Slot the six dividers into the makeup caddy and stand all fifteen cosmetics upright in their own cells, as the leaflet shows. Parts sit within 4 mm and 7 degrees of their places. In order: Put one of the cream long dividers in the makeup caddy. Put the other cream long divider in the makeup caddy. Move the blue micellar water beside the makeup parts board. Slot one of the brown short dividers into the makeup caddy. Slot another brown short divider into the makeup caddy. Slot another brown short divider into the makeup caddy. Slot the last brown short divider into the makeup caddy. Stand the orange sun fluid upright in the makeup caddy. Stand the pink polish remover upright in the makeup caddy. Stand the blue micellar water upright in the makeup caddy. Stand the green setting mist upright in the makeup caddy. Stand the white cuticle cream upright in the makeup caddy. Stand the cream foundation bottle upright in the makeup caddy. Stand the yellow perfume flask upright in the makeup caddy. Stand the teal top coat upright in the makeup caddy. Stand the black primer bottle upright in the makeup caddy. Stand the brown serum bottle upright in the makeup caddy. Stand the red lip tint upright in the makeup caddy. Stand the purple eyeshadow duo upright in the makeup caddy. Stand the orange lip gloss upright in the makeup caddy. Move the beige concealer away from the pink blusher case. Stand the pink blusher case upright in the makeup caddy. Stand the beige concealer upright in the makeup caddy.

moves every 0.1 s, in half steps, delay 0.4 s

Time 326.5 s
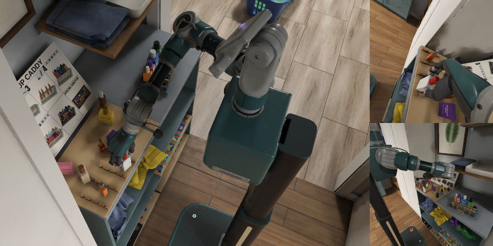C557 R464811410500600501434501425036t515520625i524571626m506571626r490540566l479539559e519730492

Rt502516497i499492498m500493498l501500497
R502498499m500494498r500500497
R502496496t501516497i499491498m500492498r500500497l501501498
R502490496l501500498
R500484497r500500497l500500498
R502478499r500500497l500500498e499480506
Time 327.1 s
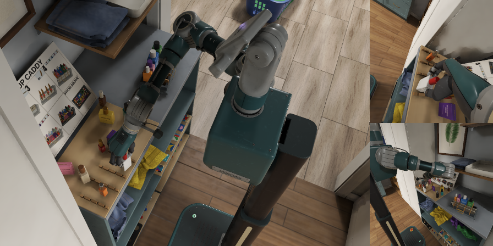C557 R464811410500600501434501425033t515521624i524569626m506570625r490540563l479539557e519730492

R500478497e499482506
R500486497r499501497l500501498e501490504
Re500494503
hold
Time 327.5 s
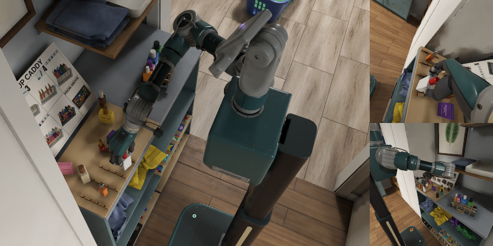C557 R464809410500600501434501425033t515521625i524569626m507569626r491540560l479540555e519729492

Rr500501499l500501499
R502496496
R502482496
R502464499t502516496r500502499
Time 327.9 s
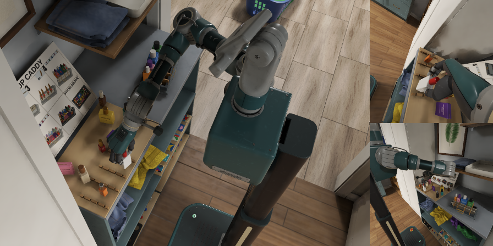C557 R464807410500600501434501425033t515521625i524569626m507569626r490541557l478541552e519727493

R503440500
R509426509500504500500
R521426536500510500500
R538438569500518500500
R549450588500524500500e604458548
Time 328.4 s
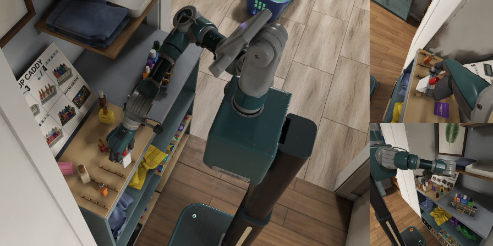C557 R464803410500600501434501425033t515521624i524569626m507569626r490542556l478542551e519725493

R554460592500526500500e614460541
R554468592502528499500
R554472592502528499500
R554474592502528499500
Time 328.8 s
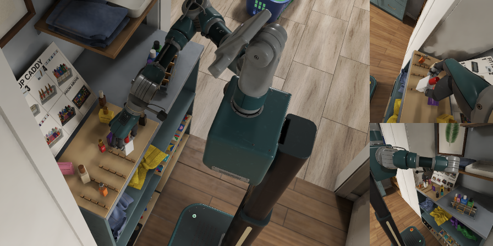C557 R468789418500600501429500430033t515521624i524569626m507569626r490543556l478542551e529716500

R555476593500528500500
R556480595502528499500
R553484597502526499500
R547488599502524499500
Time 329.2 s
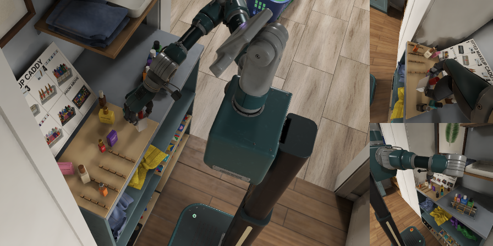C557 R479782438500600501416500446033t515521624i524569626m507569626r490543556l478542551e554710507

R542490603500524500500
R536494605500522500500
R532498605502522499500
R529502608502520499500e546498479
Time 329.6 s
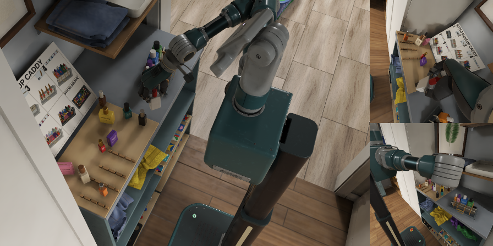C557 R490777459500600501407500463033t515521624i524569626m507569626r490543556l478542551e581706506

R524504608502518499500e534500483
R518504610502516499500e520502490
R515506610503516500500e508500497
R511508611501516502500e497502500
